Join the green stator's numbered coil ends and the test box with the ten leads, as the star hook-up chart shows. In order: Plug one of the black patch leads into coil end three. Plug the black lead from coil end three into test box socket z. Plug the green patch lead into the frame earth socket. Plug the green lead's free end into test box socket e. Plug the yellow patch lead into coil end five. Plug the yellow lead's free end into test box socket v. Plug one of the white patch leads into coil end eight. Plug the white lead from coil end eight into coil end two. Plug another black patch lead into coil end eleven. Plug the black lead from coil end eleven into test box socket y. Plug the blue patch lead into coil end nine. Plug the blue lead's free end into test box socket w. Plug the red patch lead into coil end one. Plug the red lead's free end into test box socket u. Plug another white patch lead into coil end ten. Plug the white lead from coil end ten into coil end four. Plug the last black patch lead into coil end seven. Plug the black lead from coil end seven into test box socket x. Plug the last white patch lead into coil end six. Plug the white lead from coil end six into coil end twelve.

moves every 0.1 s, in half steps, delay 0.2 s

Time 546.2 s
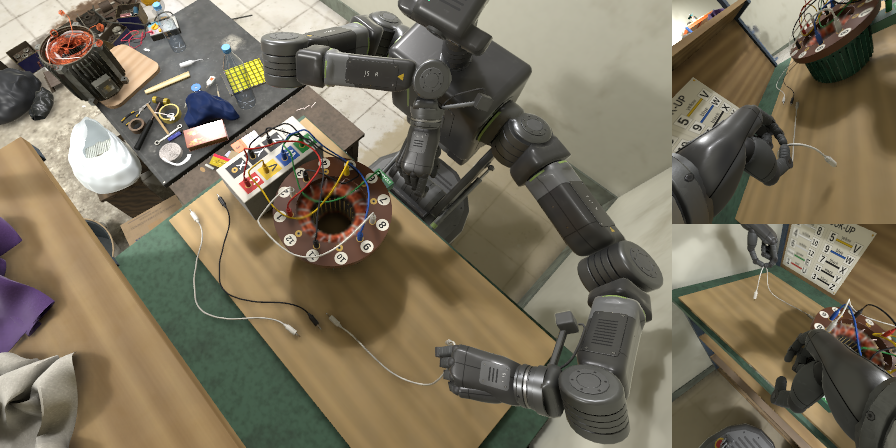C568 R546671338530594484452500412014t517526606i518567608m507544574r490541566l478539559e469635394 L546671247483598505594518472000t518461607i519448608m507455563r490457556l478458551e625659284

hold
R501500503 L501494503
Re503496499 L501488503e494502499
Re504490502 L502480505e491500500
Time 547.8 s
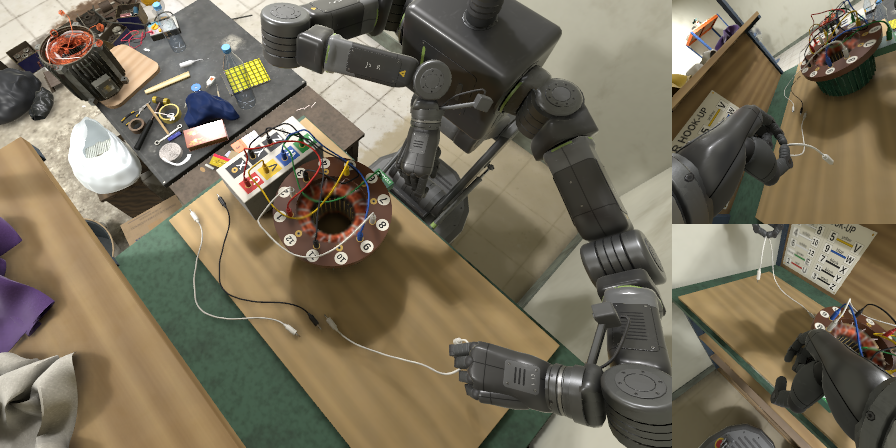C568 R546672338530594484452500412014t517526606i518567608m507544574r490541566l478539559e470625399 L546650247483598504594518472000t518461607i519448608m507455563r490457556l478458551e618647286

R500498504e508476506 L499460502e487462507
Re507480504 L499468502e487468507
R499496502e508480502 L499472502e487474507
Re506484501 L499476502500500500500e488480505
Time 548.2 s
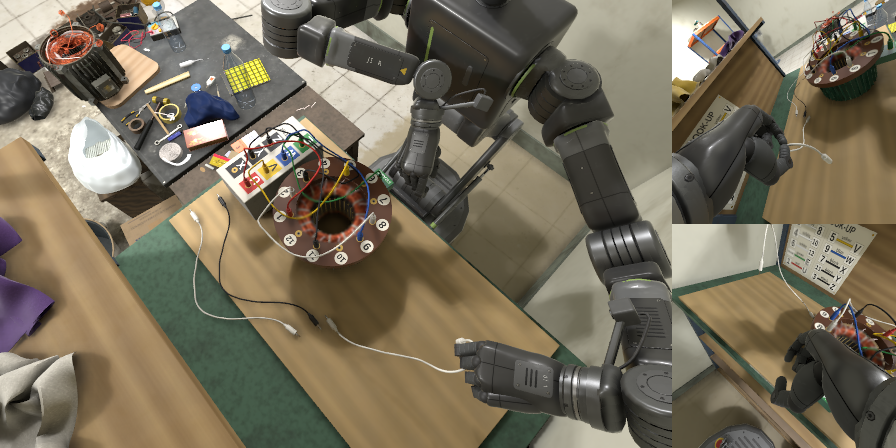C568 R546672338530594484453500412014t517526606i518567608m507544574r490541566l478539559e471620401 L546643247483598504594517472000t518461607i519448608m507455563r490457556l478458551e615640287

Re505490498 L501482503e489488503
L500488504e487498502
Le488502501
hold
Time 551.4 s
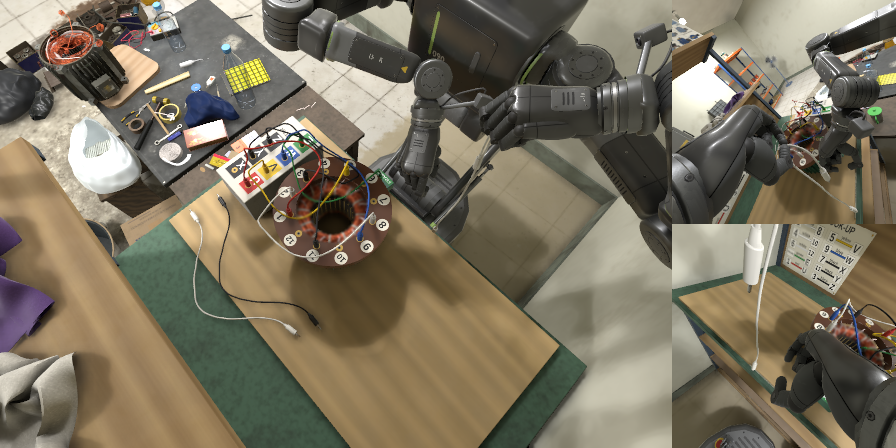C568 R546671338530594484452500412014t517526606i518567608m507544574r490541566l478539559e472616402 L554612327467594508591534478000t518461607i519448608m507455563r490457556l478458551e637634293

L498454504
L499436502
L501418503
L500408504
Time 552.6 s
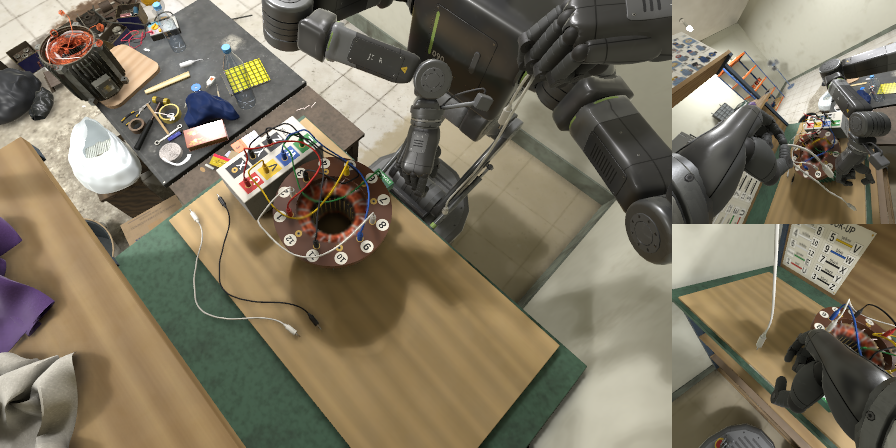C568 R546671338530594484452500412014t517526606i518567608m507544574r490541566l478539559e472616402 L554582327467594508591534478000t518461607i519448608m507455563r490457556l478458551e615614290

L498498504
L498498504
hold
L498498504
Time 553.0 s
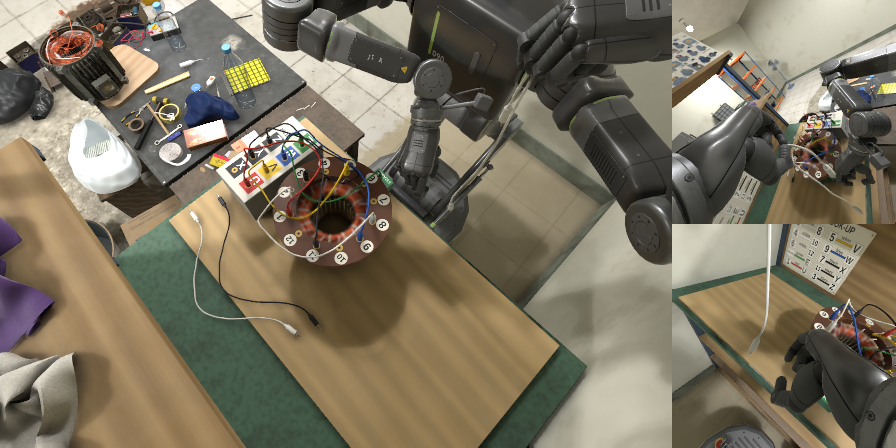C568 R546671338530594484452500412014t517526606i518567608m507544574r490541566l478539559e472616402 L554582327467594508591534478000t518461607i519448608m507455563r490457556l478458551e615614290

hold
hold
hold
hold
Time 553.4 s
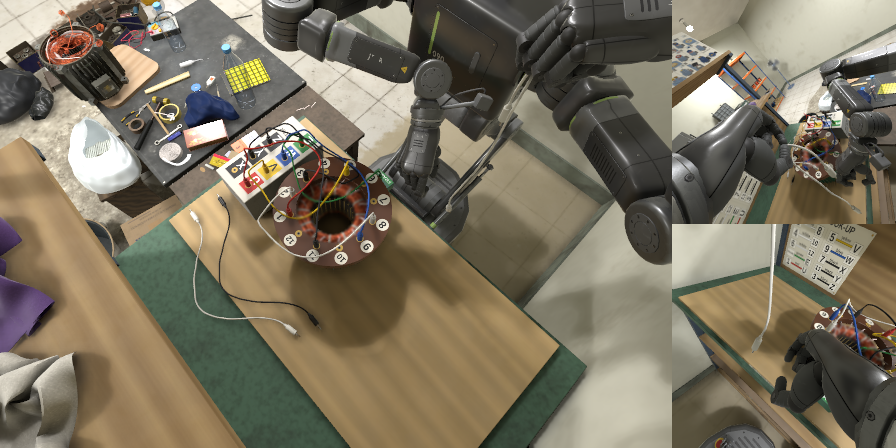C568 R546671338530594484452500412014t517526606i518567608m507544574r490541566l478539559e472616402 L554582327467594508591534478000t518461607i519448608m507455563r490457556l478458551e614614290

hold
hold
hold
hold
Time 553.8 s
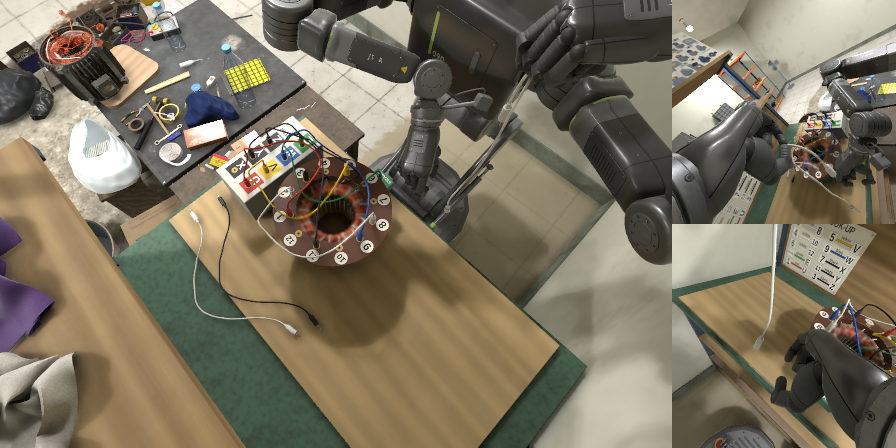C568 R546671338530594484452500412014t517526606i518567608m507544574r490541566l478539559e472616402 L554582327467594508591534478000t518461607i519448608m507455563r490457556l478458551e614614290

hold
hold
hold
hold
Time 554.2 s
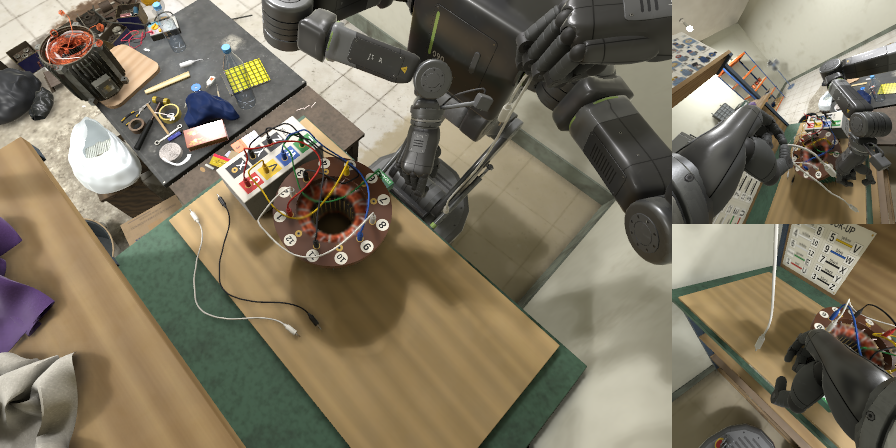C568 R546671338530594484452500412014t517526606i518567608m507544574r490541566l478539559e472616402 L554582327467594508591534478000t518461607i519448608m507455563r490457556l478458551e614614290

hold
hold
hold
hold
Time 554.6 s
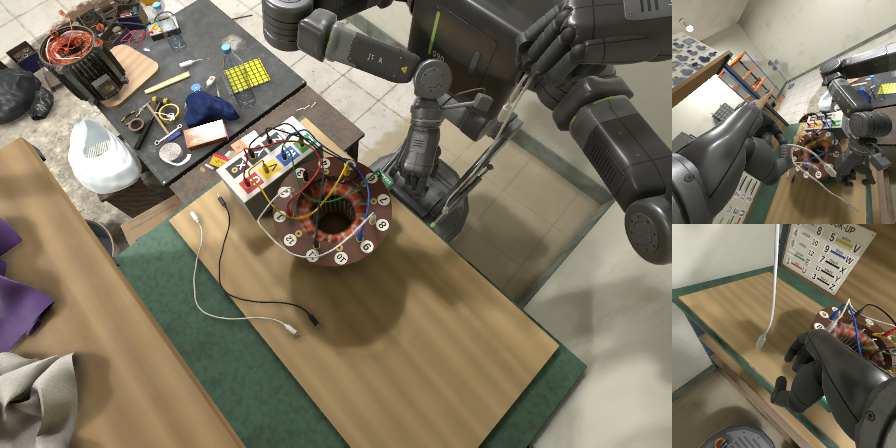C568 R546671338530594484452500412014t517526606i518567608m507544574r490541566l478539559e472616402 L554582327467594508591534478000t518461607i519448608m507455563r490457556l478458551e614614290

hold
R498500486504492493500
R496502469507482486500
R493504458510476481500
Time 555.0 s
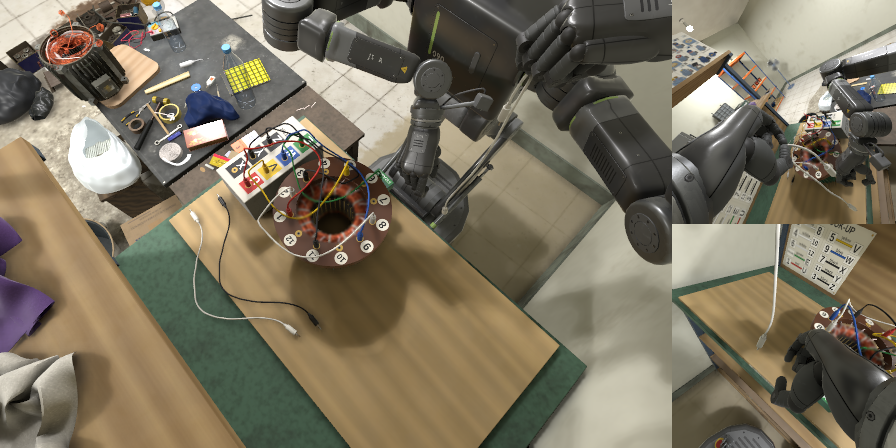C568 R546671337532594485454502411014t517526606i518567608m507544574r490541566l478539559e472617403 L554582327467594508591534478000t518461607i519448608m507455563r490457556l478458551e614614290

R493504458509476478500
R494504461508478480500
R494502463508480481500
R498500478504486488500
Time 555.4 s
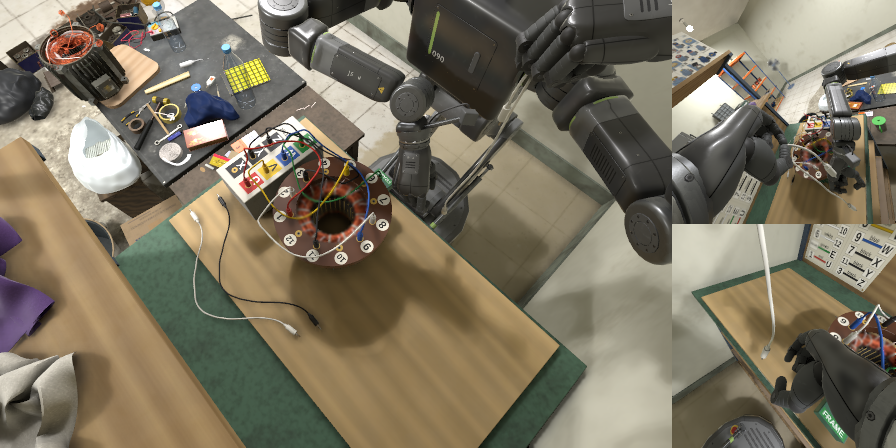C568 R545673328546589499470514405014t517526606i518567608m507544574r490541566l478539559e469623404 L554583327467594508591534478000t518461607i519448608m507455563r490457556l478458551e614614290

hold
hold
hold
hold
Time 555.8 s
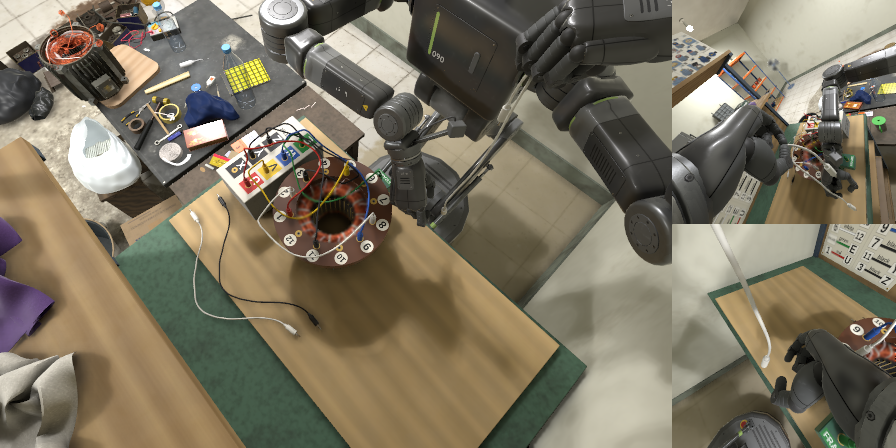C568 R545673325550586503477517404014t517526606i518567608m507544574r490541566l478539559e470625404 L554583327467594508591534478000t518461607i519448608m507455563r490457556l478458551e614614290

R505496494498490499500
R513496484495480497500
R521494482494476499500
R526492484494478499500
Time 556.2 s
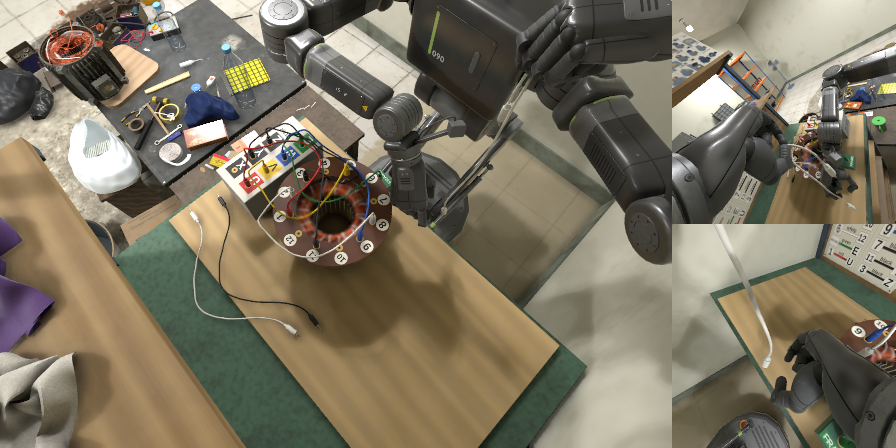C568 R546672325551586505481516403014t517526606i518567608m507544574r490541566l478539559e470625404 L554582327467594508591534478000t518461607i519448608m507455563r490457556l478458551e614614290

R530492491t500501501i500499500
R529494497
R517494502500500500500t500501500
L500498504
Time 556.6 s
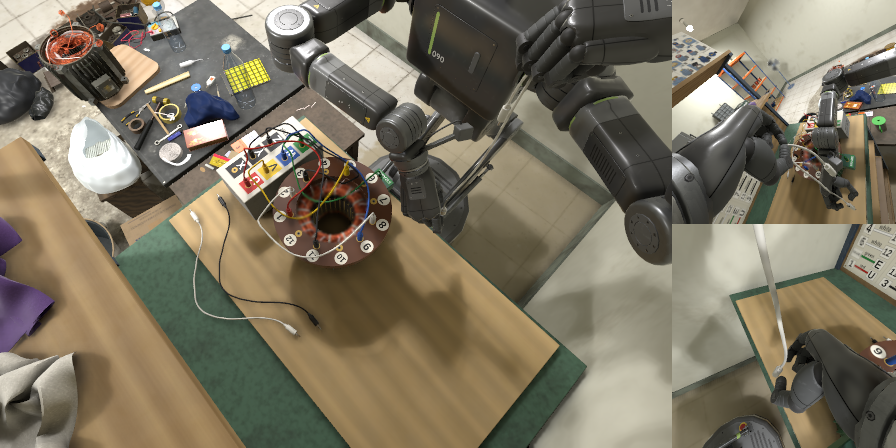C568 R551672321551586508493513401014t518527606i518567608m507544574r490541566l478539559e473628400 L554583327467594508591534478000t518461607i519448608m507455563r490457556l478458551e614614290

hold
hold
hold
hold
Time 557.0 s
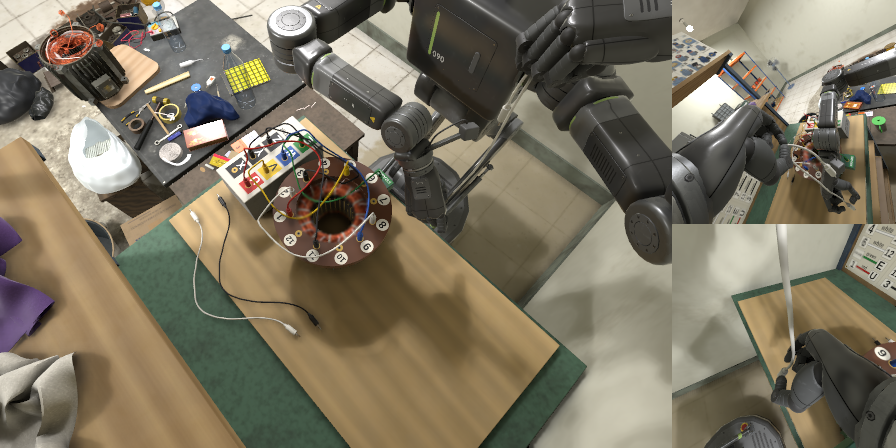C568 R552671321550586508493514401013t518527606i518566608m507544574r490541566l478539559e474627399 L554583327467594508591534478000t518461607i519448608m507455563r490457556l478458551e614614290

Rt500502499i500497499
Rt500502500i500498500
Rt500504500i500495500
Rt500504501i501495501
Ri501495500
Rt500502500i501495500
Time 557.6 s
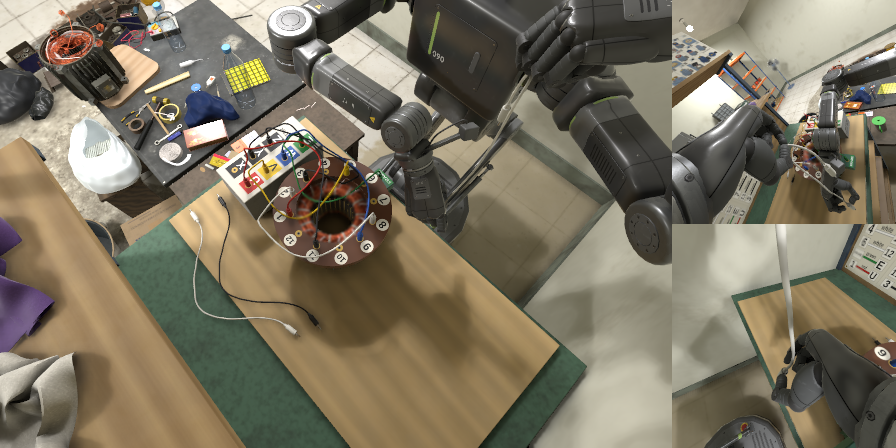C568 R552671321551586508493514401007t518531606i518562608m507544574r490541566l478539559e474627399 L554583327467594508591534478000t518461607i519448608m507455563r490457556l478458551e614614290

Rt500502500i500495500
Rt500502500i500495500
Rt500503500i501495500
Rt500501498i501497498
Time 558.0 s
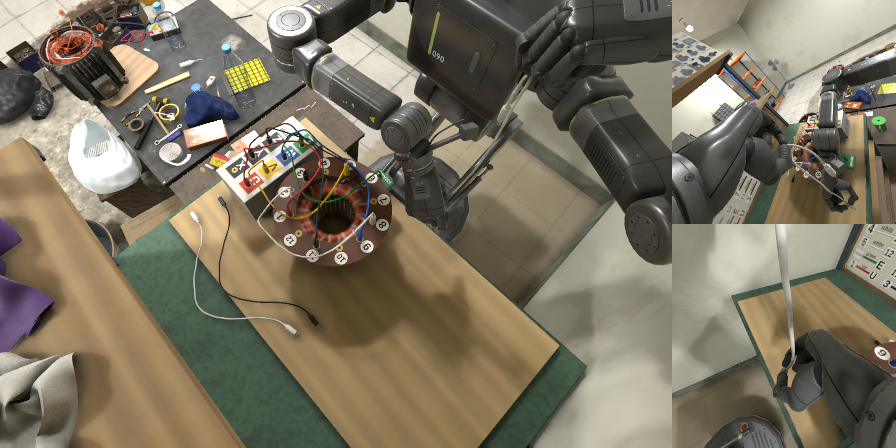C568 R552671321551586508493514401002t518534607i519557608m507544574r490541566l478539559e474627399 L554583327467594508591534478000t518461607i519448608m507455563r490457556l478458551e614614290

Rt501508495i502492494m500500498r500500498l501500498
Rt502515491i503487490m500500497r500500497
Rt502517490i503485489m500500497l501501497
Rt502518489i503483489m500500497r500500497
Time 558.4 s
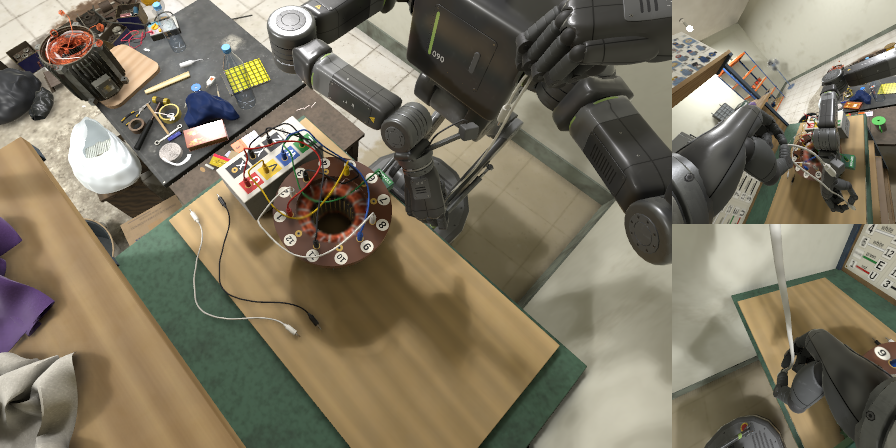C568 R552671321551586508493514401001t518533607i519556608m507544573r490541565l479539558e474627399 L554583327467594508591534478000t518461607i519448608m507455563r490457556l478458551e614614290

Rm500500497r500500497l501500498
Rm500500497l500500498
Rm500500497r500500497l500500498
hold
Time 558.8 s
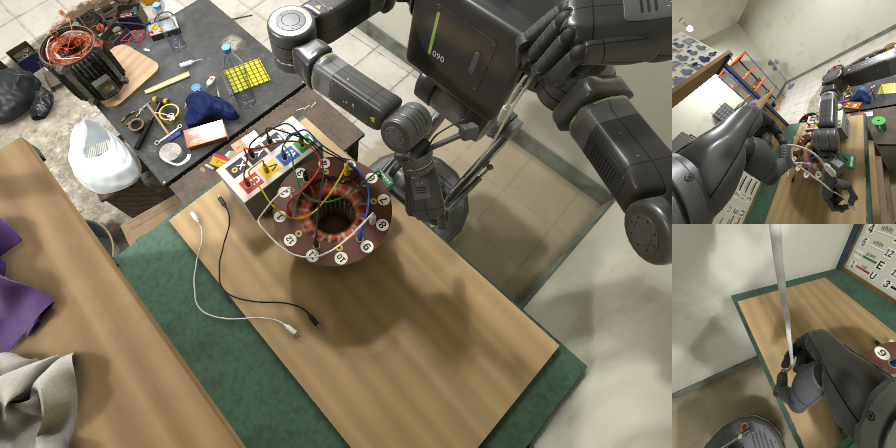C568 R552671321551586508493514401001t518533607i519555608m507544569r490541561l479540555e474627399 L554583327467594508591534478000t518461607i519448608m507455563r490457556l478458551e614614290

R498492504t502519488m500500497r500501497l500501498e499490502 L504498502500498500500
R495468502499498502500e503474499 L517494493504490500500
R491436500498496504500 L532490485510480498500
R488408498497496505500m500501498r500501498l500501498 L540476480513474498500
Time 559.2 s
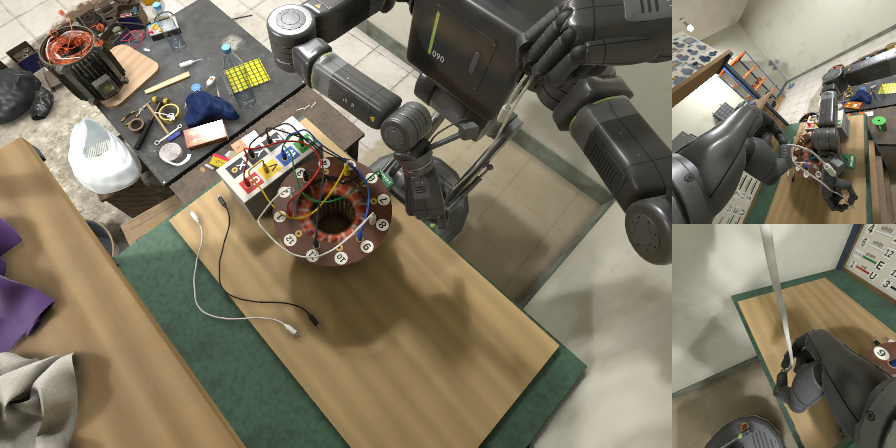C568 R552669321550586509494514401001t518533607i519555608m507544565r490541558l478541553e474625399 L555582326467594508592534481000t518461607i519448608m507455563r490457556l478458551e616614290

R484392496497496505500 L539462477513474498500e533474510
R475388496497496505500 L528456476513474498500e536466514
R463394492496494507500 L517462473513474498500e537468515
R437420483496494507500 L490488463513474498500e533486510
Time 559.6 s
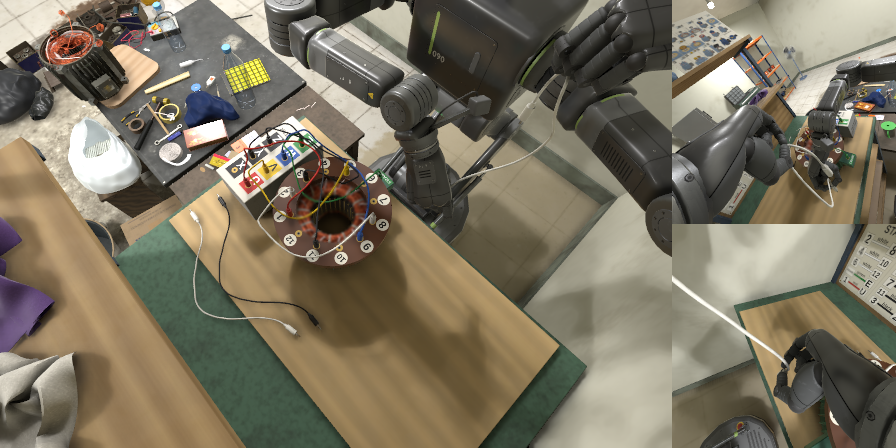C568 R549652320547588508496512401002t518533607i519555608m507545563r490542556l478542551e474618400 L562577321466594511594534499000t518461607i519448608m507455563r490457556l478458551e621612291

R415454473496494507500 L467520456511474497500e524514501
R397480468496496507500 L448550448511474497500e520532497
R392492466496496507500 L440556446513472498500
R389498467496496507500 L423540453513472498500
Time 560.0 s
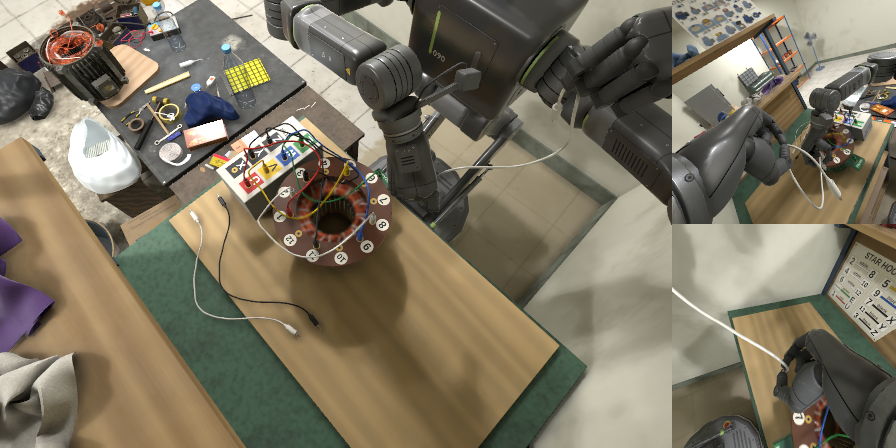C568 R536638316542590508499509400002t518533607i519555608m507545563r490542556l478542551e474611402 L559577313466593513593531519000t518461607i519448608m507455563r490457556l478458551e627609293

R391498467496494507500 L406514464513474498500
R391496467495494506500e505508494 L391498470513474498500
R394502469496494507500e513504489 L392502473513472498500
R409528475495496509500 L408526477512472499500
